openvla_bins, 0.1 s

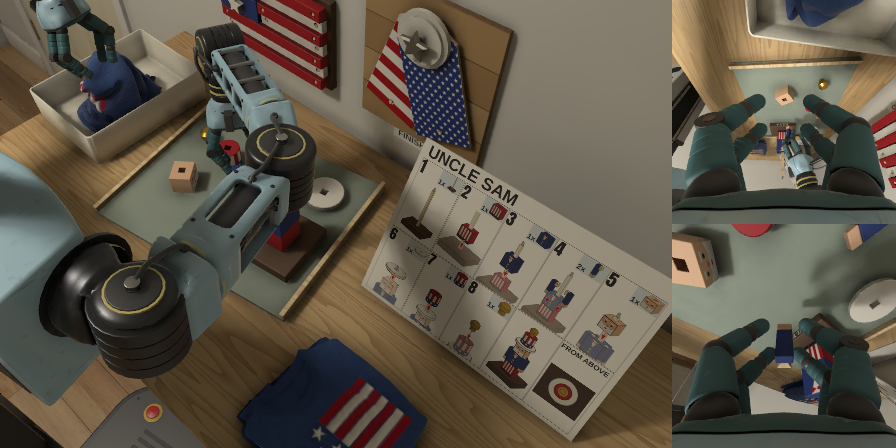R -182 -116 1110, 3 78 62, 99 -8 6, 29, tips 19 -22 131, 19 23 131, -19 17 132, -19 -16 132. L -446 -296 1105, 31 74 60, 58 -65 49, 38, tips 19 27 131, 19 -27 131, -19 -28 131, -19 28 131. Base. Camera 935, -1 -61 -80

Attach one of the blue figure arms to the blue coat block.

144 130 119 129 142 146 67 128 128 128 128 128 128 128 128 128 128 128 128 128 128 128 128 128 128 89 128 128 128 128 128 128 128 128 128 128 128 128 128 128 128
